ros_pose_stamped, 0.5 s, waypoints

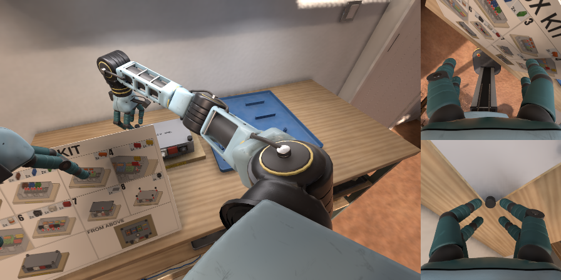R 612 -375 98, 8 2 -100, -25 97 0, 28, tips 19 -22 131, 19 22 130, -19 22 131, -19 -22 131. L 409 -53 266, 0 0 -100, 0 -100 0, 112, tips 19 66 131, 19 -66 131, -19 -66 131, -19 66 131. Base. Head -59 45. Camera 96 -72 544, 36 -60 -71, -86 -51 0
right_pose: {position: {x: 0.6124, y: -0.3748, z: 0.0984}, orientation: {x: -0.124, y: 0.991, z: 0.006, w: 0.041}}
right_gripper: {position: 0.0284}
right_thumb: {thumb_x: 0.0185, thumb_y: -0.0224, thumb_z: 0.1309}
right_index: {index_x: 0.0186, index_y: 0.0222, index_z: 0.1305}
right_middle: {middle_x: -0.0186, middle_y: 0.0223, middle_z: 0.1309}
right_ring: {ring_x: -0.0186, ring_y: -0.0222, ring_z: 0.1307}
left_pose: {position: {x: 0.4087, y: -0.0527, z: 0.2655}, orientation: {x: -1.000, y: 0.000, z: 0.001, w: 0.001}}
left_gripper: {position: 0.1117}
left_thumb: {thumb_x: 0.0186, thumb_y: 0.0661, thumb_z: 0.1310}
left_index: {index_x: 0.0186, index_y: -0.0661, index_z: 0.1311}
left_middle: {middle_x: -0.0186, middle_y: -0.0661, middle_z: 0.1310}
left_ring: {ring_x: -0.0186, ring_y: 0.0661, ring_z: 0.1310}
base: {forward: 0.0000, left: 0.0000, turn_left: 0.000}
head: {pan: -1.031, tilt: 0.786}

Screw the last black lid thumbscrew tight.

right_pose: {position: {x: 0.5934, y: -0.3606, z: 0.0983}, orientation: {x: -0.722, y: 0.690, z: 0.031, w: 0.027}}
right_gripper: {position: 0.0278}
right_thumb: {thumb_x: 0.0189, thumb_y: -0.0216, thumb_z: 0.1312}
right_index: {index_x: 0.0186, index_y: 0.0217, index_z: 0.1307}
right_middle: {middle_x: -0.0186, middle_y: 0.0215, middle_z: 0.1312}
right_ring: {ring_x: -0.0186, ring_y: -0.0218, ring_z: 0.1308}
left_pose: {position: {x: 0.4085, y: -0.0528, z: 0.2657}, orientation: {x: -1.000, y: 0.000, z: 0.001, w: 0.001}}
base: {forward: -0.0001, left: 0.0000, turn_left: 0.000}
